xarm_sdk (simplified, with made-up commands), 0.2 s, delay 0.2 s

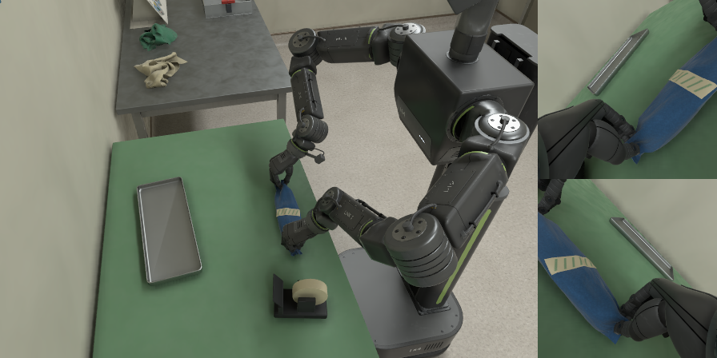R 440 -107 25, 0 0 -100, 99 15 0, 1, tips 13 28 106, 20 43 106, 7 42 107, -8 36 47, -18 35 43. L 451 123 24, 0 0 -100, -98 20 0, 2, tips 12 -29 105, 20 -43 106, 6 -44 106, -9 -36 47, -18 -35 43. Base. Camera 621 750 912, -12 -70 -70, -98 18 -2
right.set_servo_cartesian([439.8, -106.9, 25.3, -180.0, 0.0, 98.7])
right.set_gripper_position(15)
right.move_thumb(13.3, 28.4, 105.8)
right.move_index(19.8, 43.1, 105.6)
right.move_middle(7.2, 41.7, 107.0)
right.move_ring(-8.1, 35.6, 47.3)
right.move_little(-18.3, 35.1, 42.7)
left.set_servo_cartesian([451.4, 123.0, 23.7, -179.9, 0.0, -101.4])
left.set_gripper_position(19)
left.move_thumb(12.4, -29.0, 104.8)
left.move_index(20.1, -43.1, 105.8)
left.move_middle(6.4, -43.6, 105.6)
left.move_ring(-8.9, -36.0, 46.7)
left.move_little(-18.4, -35.2, 42.9)
base.move(0.0, 0.0, 0.0)

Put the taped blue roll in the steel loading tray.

right.set_servo_cartesian([439.3, -107.4, 51.9, -180.1, 0.0, 98.7])
right.set_gripper_position(0)
right.move_thumb(14.8, 49.2, 98.6)
right.move_index(17.6, 34.6, 102.0)
right.move_middle(3.9, 30.6, 100.9)
right.move_ring(-8.2, 35.0, 48.1)
right.move_little(-17.8, 34.4, 43.3)
left.set_servo_cartesian([450.5, 122.7, 49.9, -179.8, 0.0, -101.5])
left.set_gripper_position(0)
left.move_thumb(14.3, -46.8, 98.2)
left.move_index(17.8, -34.8, 102.4)
left.move_middle(4.9, -36.1, 101.9)
left.move_ring(-8.6, -35.8, 46.7)
left.move_little(-17.8, -34.4, 43.6)
base.move(-0.2, -0.2, 0.0)
